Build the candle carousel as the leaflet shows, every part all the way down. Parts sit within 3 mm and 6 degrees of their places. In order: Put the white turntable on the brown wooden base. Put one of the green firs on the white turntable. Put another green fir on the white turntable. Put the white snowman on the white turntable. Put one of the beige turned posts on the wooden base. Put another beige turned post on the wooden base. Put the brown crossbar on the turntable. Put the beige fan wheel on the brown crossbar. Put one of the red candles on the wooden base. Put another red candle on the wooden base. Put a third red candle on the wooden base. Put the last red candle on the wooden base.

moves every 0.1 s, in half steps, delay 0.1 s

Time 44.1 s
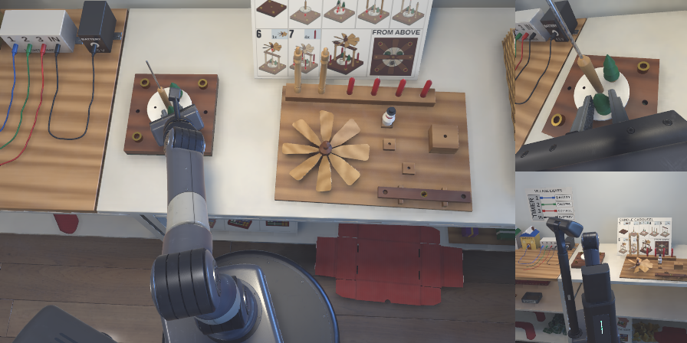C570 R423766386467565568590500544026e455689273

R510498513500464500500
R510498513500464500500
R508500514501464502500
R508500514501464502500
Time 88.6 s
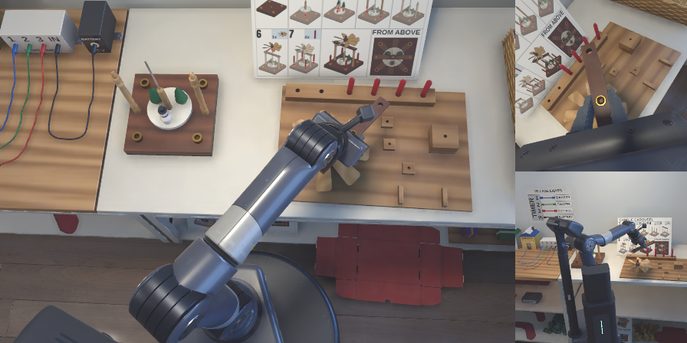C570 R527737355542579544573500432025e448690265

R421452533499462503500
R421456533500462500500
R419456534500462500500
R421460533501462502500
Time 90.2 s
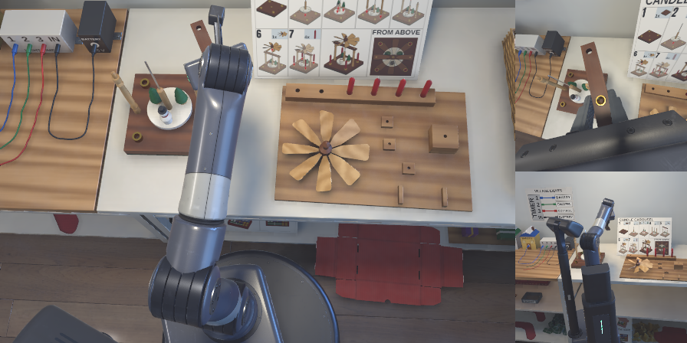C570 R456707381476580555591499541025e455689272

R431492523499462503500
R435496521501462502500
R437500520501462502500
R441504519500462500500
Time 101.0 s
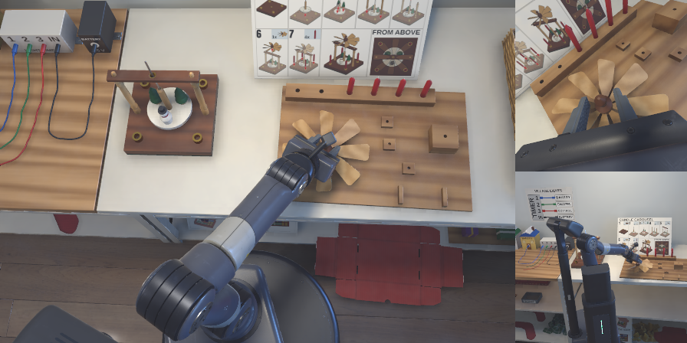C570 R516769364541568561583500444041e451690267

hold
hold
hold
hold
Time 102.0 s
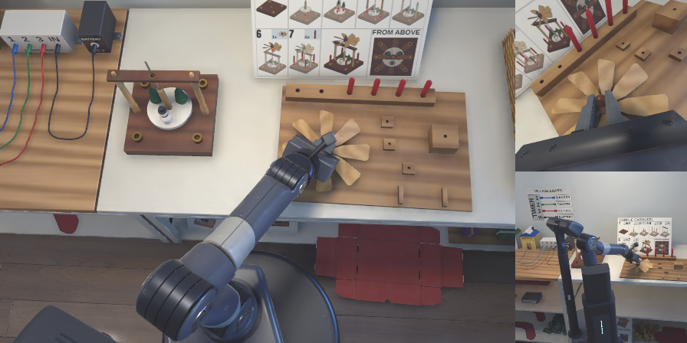C570 R516769364541568561583500444016e451690267

R498460501
R493450505502494499500
R484442509500488500500
R466430517500480500500
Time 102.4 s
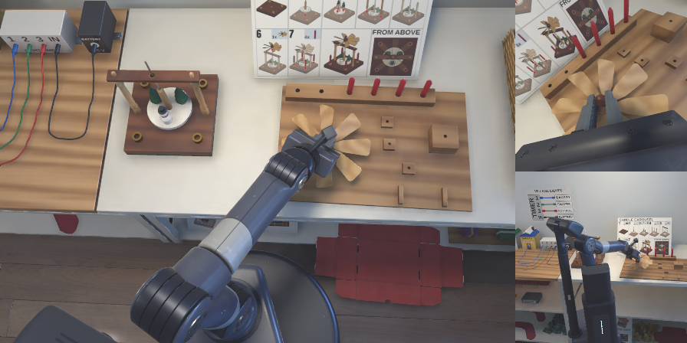C570 R516761364541568561584500445016e449690264

R446424525500474500500
R429422532500470500500
R421428533500468500500
R416432533500468500500
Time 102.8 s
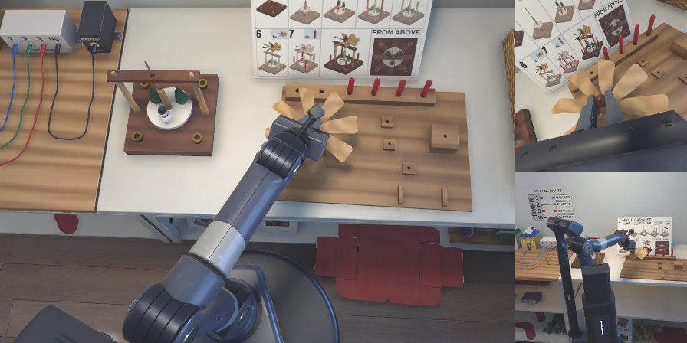C570 R507747368531568566591499458016e446691258

R412434533501470502500
R412436533501472502500
R411438531500472500500
R411440531500474500500
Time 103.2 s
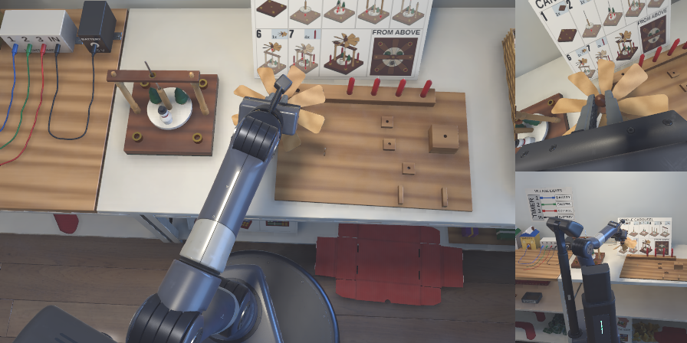C570 R486731375514568572598500481016e448691255

R409440532501476502500
R408440530501476502500
R408442530500476500500
R407444531500478500500
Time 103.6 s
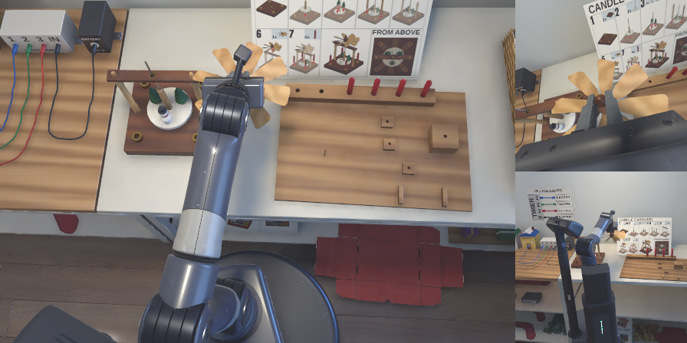C570 R467718381501568573600499499016e452691257

R404448530501480502500
R401452529501482502500
R401460527500484500500
R398474526500490500500
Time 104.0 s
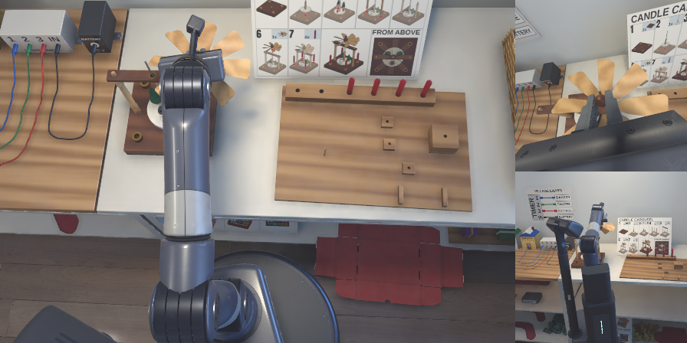C570 R447706387490568573599499514016e455690264

R400488525
R409508521501498502500
R426524514501496502500
R455530506501494502500
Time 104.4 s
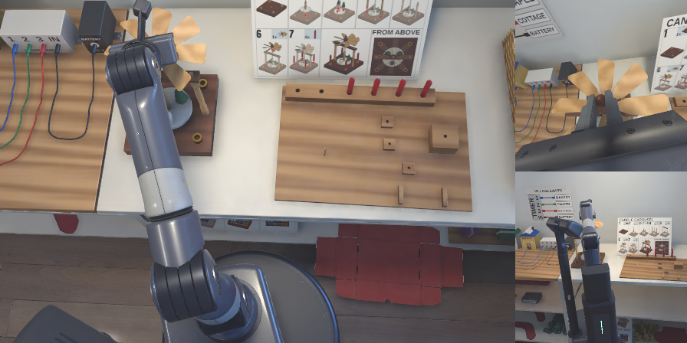C570 R425704392487568572598499518016e455689273

R479526502500494500500
R496516500500496500500
R500506500
hold
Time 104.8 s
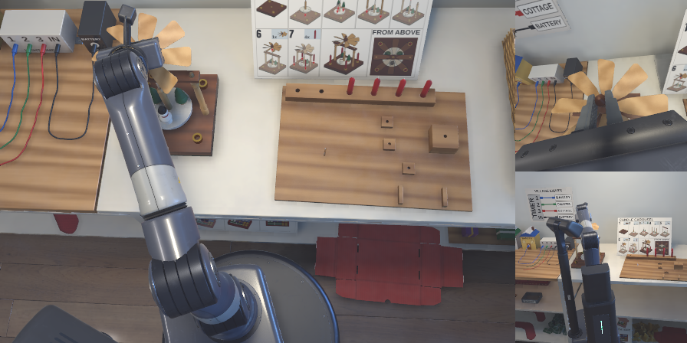C570 R419709393484568571598499522016e454689274

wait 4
R502500499
R502504499502500499500
R502506499
R502508499
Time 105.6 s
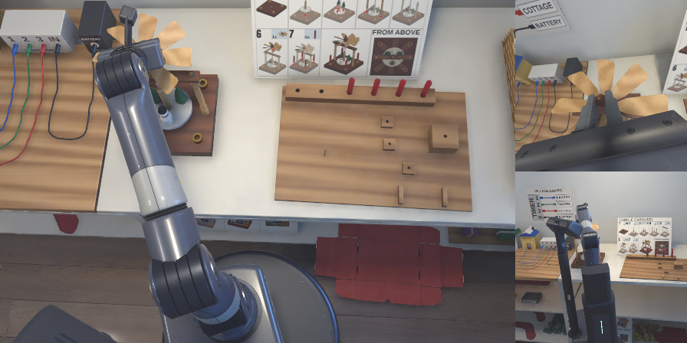C570 R419710393484568572598499522016e454689274

R502510499
R502510499
R502510499
R500510500
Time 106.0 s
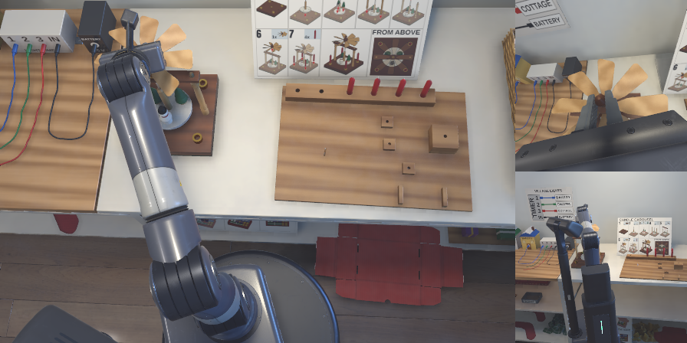C570 R419712393484568572598499522016e455689273

R500510500
R501510497
R502510499
R502510499
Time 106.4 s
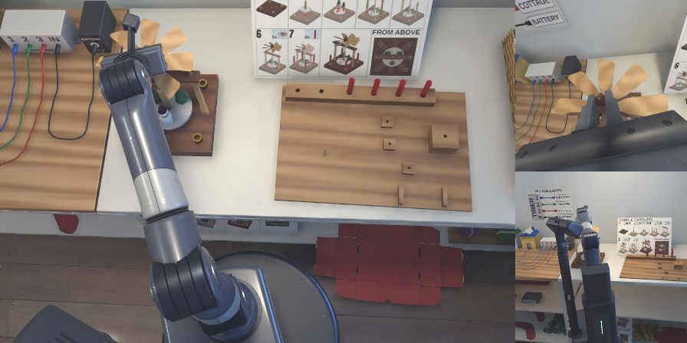C570 R419714393484568572598499522016e455689273

R500512500
R502508499
hold
hold
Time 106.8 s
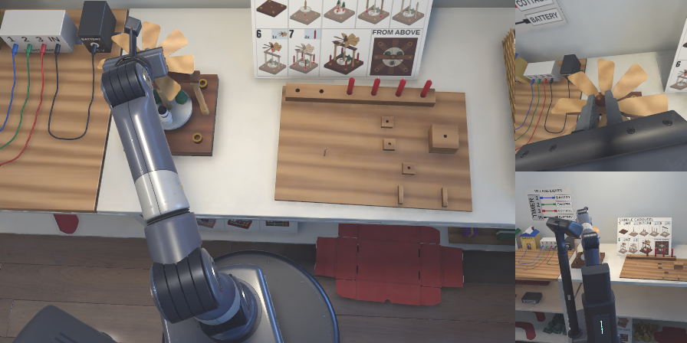C570 R419716393484567572598499522016e455689272

hold
R500502500500500500514
hold
R500498500
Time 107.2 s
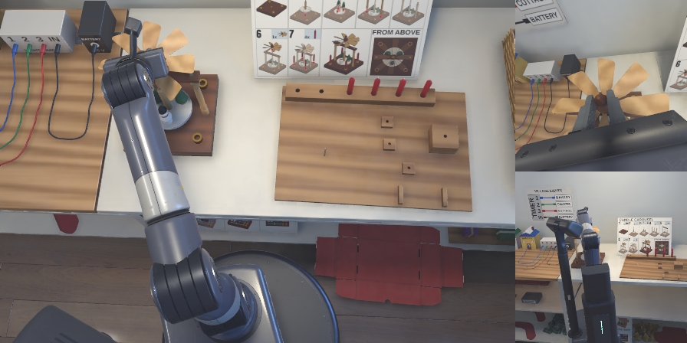C570 R419716393484567572598499522021e455689272

hold
hold
hold
R504490490
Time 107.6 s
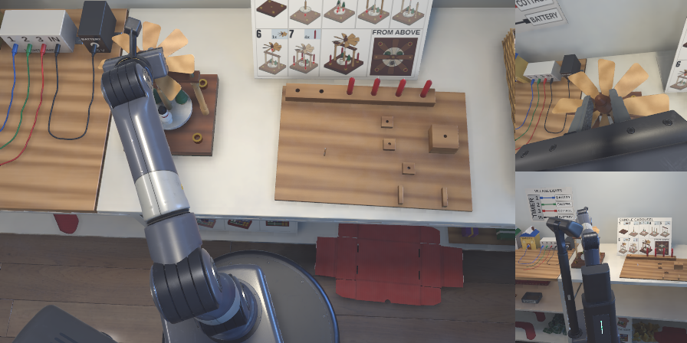C570 R419716393484567572598499522030e455689272

R508478477
R518462460
R527456452
R538460456500502500500
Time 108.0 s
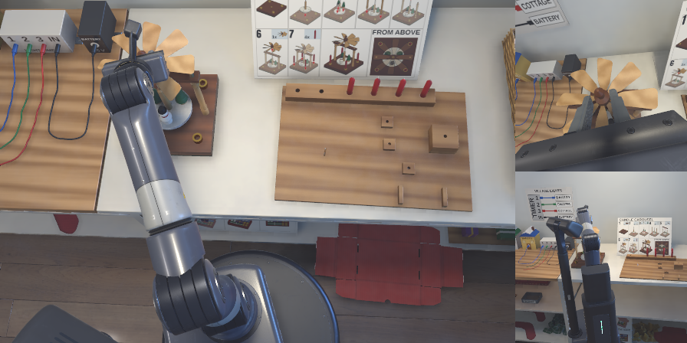C570 R421711387484567572598499522030e456690268

R547472467500504500506
R563492484502510499500
R579510501504518498500
R592524513506526498500
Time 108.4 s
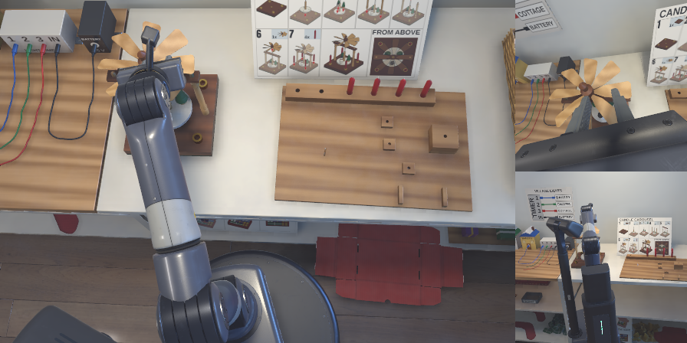C570 R431706381487567573598499519036e458690260

R599530519507530497500
R603536524509532496500
R604538525509532496500
R604540525509534496500
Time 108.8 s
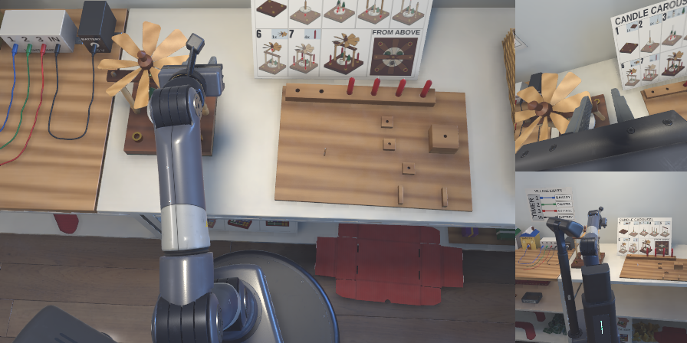C570 R454714386506562578600497495036e456691258

R602542524511534495500
R602544524510534493500
R601544523508534494500
R598550521509536496500
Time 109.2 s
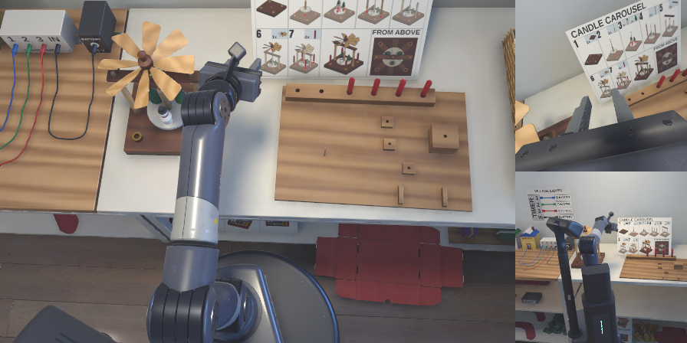C570 R476722391528556578595495470036e454690261

R597554518509536496500
R592558513509534496500
R589562510511534495500
R582570504511534495500
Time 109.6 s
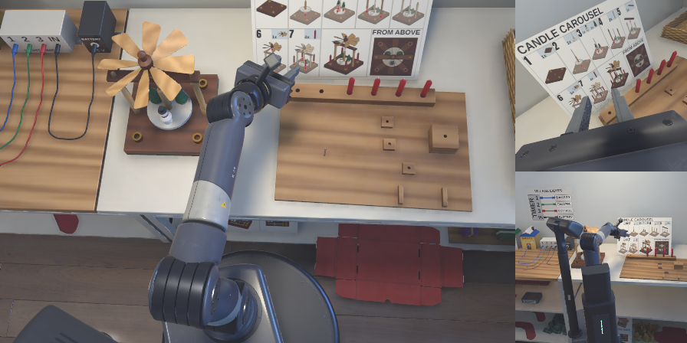C570 R497734395548550572584496447036e454689270

R576578500509534496500
R570582496509534496500
R566580498509532496500
R562572502507526497500
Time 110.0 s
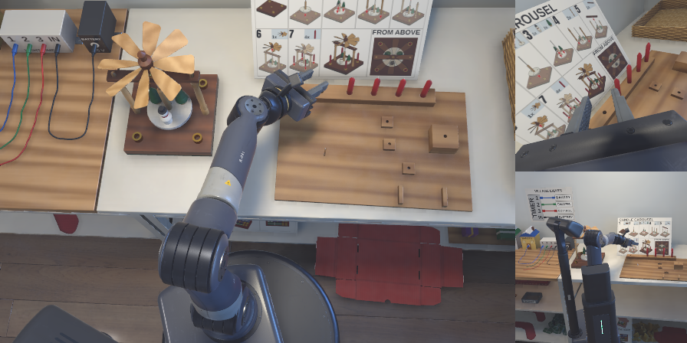C570 R513751395566544561568498427036e457690283

R555560507506522498500
R543538508506516498500
R528522510504510498500
R513508505
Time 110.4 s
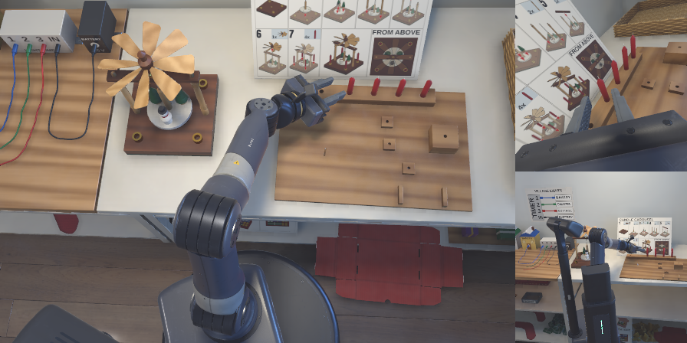C570 R524762397575540552557501418036e461693297

hold
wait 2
R502500499
R506500500 B500502500
R509500501 B500504500
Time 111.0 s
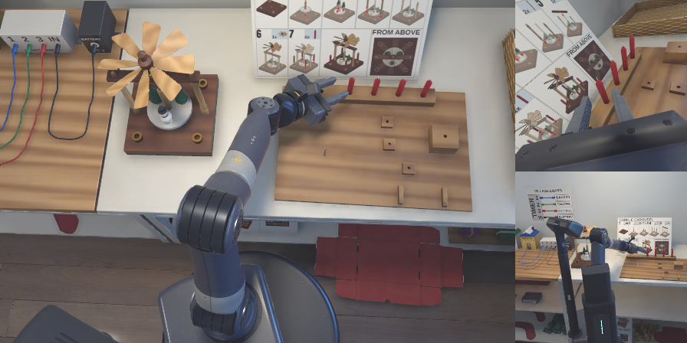C570 R525763397576540552556501417036e462694299

R509498501 B501505500
R513498501 B501506500
R516500502 B501508500
R516500502 B501510500
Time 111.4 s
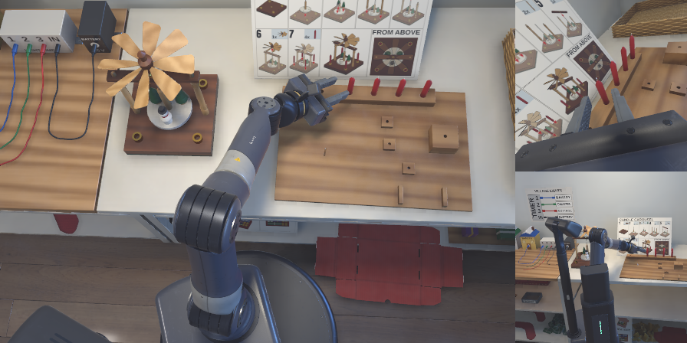C570 R525763397576540552556501417036e461694299

R519498503 B501510500
R523498503 B501511500
R527500502 B502512500
R525500502 B502514500
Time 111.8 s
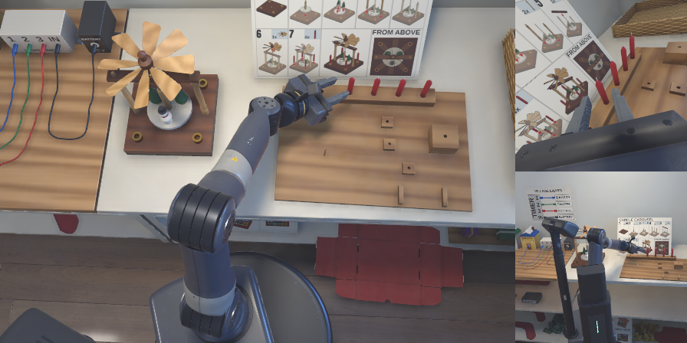C570 R525763397576540552556501417036e458694300

R528500504 B502514500
R530498505 B501515500
R532498504 B502516500
R532498504 B502516500
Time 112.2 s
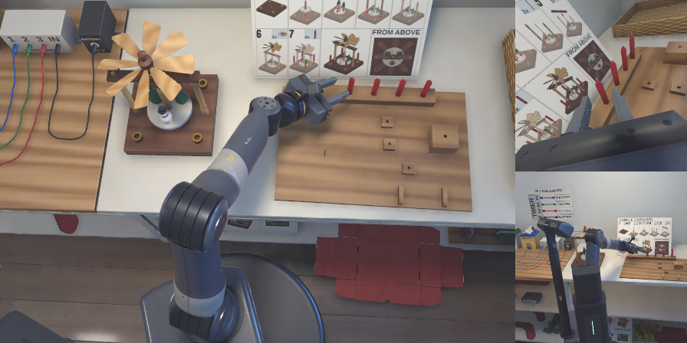C570 R525763397576540552556500417036e454695301

R533500506 B502516500
R534500503 B502517500
R532498504 B502517500
R532500504 B502517500
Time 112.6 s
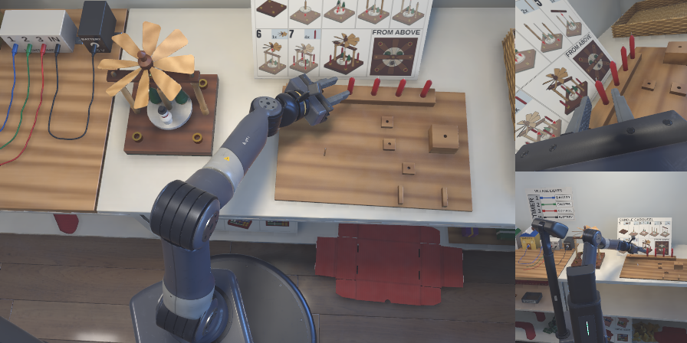C570 R525763397576540552556500417036e450697302

R532500504 B502516500
R532498504 B502516500
R532498504 B502516500
R529500503 B502515500
